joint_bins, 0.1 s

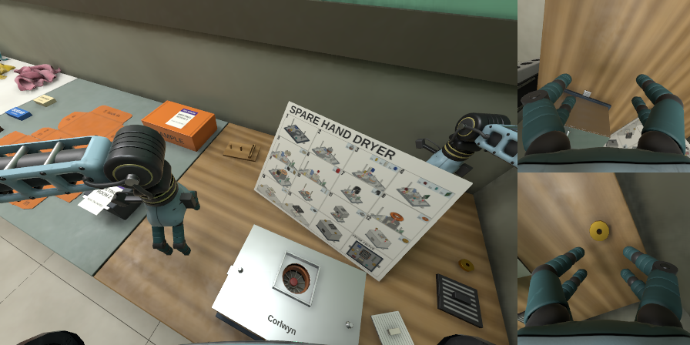R joints 87 60 -107 55 -80 73 -131, 518 -521 865, 0 0 -100, 58 -82 0, 51, tips 18 -34 131, 19 34 131, -19 34 131, -19 -34 131. L joints 92 60 -92 139 -89 90 78, 322 168 967, 0 1 -100, 100 0 0, 87, tips 19 52 132, 19 -52 131, -19 -51 131, -19 52 131. Torso joints 698. Base. Camera 129 -1 1393, 63 1 -77, 1 -100 0

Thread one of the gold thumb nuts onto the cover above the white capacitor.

130 125 125 126 130 127 128 117 128 128 128 128 128 128 128 128 128 128 128 128 128 128 128 128 128 128 128 198 128 128 128 128 128 128 128 128 128 128 128 128 128 128 128 128
